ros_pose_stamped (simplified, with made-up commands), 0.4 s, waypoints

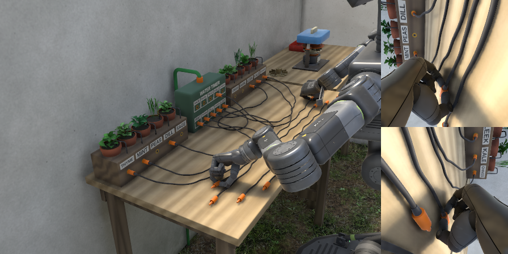R 368 -428 801, 0 -67 -74, 100 0 0, 2, tips 17 34 106, 18 59 108, 7 44 65, -9 41 57, -21 41 52. L 402 399 802, 15 66 -74, -98 22 0, 2, tips 17 -34 106, 18 -58 108, 7 -43 64, -10 -41 57, -21 -40 52. Base. Camera -141 1270 1524, 53 -73 -44, -83 -56 -6
right_pose: {position: {x: 0.3682, y: -0.4283, z: 0.8014}, orientation: {x: 0.661, y: 0.658, z: -0.255, w: 0.255}}
right_gripper: {position: 0.0022}
right_thumb: {thumb_x: 0.0174, thumb_y: 0.0340, thumb_z: 0.1059}
right_index: {index_x: 0.0183, index_y: 0.0587, index_z: 0.1076}
right_middle: {middle_x: 0.0066, middle_y: 0.0436, middle_z: 0.0646}
right_ring: {ring_x: -0.0095, ring_y: 0.0412, ring_z: 0.0570}
right_little: {little_x: -0.0214, little_y: 0.0408, little_z: 0.0519}
left_pose: {position: {x: 0.4022, y: 0.3989, z: 0.8015}, orientation: {x: -0.583, y: 0.728, z: 0.225, w: 0.281}}
left_gripper: {position: 0.0023}
left_thumb: {thumb_x: 0.0175, thumb_y: -0.0336, thumb_z: 0.1061}
left_index: {index_x: 0.0183, index_y: -0.0583, index_z: 0.1077}
left_middle: {middle_x: 0.0065, middle_y: -0.0435, middle_z: 0.0640}
left_ring: {ring_x: -0.0095, ring_y: -0.0406, ring_z: 0.0570}
left_little: {little_x: -0.0215, little_y: -0.0405, little_z: 0.0516}
base: {forward: 0.0000, left: 0.0000, turn_left: 0.000}

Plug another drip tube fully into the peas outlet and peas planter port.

right_pose: {position: {x: 0.3681, y: -0.4284, z: 0.8128}, orientation: {x: 0.661, y: 0.658, z: -0.256, w: 0.254}}
right_gripper: {position: 0.0000}
right_thumb: {thumb_x: 0.0179, thumb_y: 0.0429, thumb_z: 0.1018}
right_index: {index_x: 0.0200, index_y: 0.0487, index_z: 0.1025}
right_middle: {middle_x: 0.0066, middle_y: 0.0446, middle_z: 0.0630}
right_ring: {ring_x: -0.0101, ring_y: 0.0437, ring_z: 0.0556}
right_little: {little_x: -0.0210, little_y: 0.0407, little_z: 0.0520}
left_pose: {position: {x: 0.4031, y: 0.3994, z: 0.8129}, orientation: {x: -0.584, y: 0.728, z: 0.226, w: 0.281}}
left_gripper: {position: 0.0000}
left_thumb: {thumb_x: 0.0191, thumb_y: -0.0421, thumb_z: 0.1018}
left_index: {index_x: 0.0199, index_y: -0.0483, index_z: 0.1026}
left_middle: {middle_x: 0.0065, middle_y: -0.0445, middle_z: 0.0625}
left_ring: {ring_x: -0.0102, ring_y: -0.0432, ring_z: 0.0554}
left_little: {little_x: -0.0217, little_y: -0.0422, little_z: 0.0510}
base: {forward: 0.0001, left: 0.0000, turn_left: 0.000}
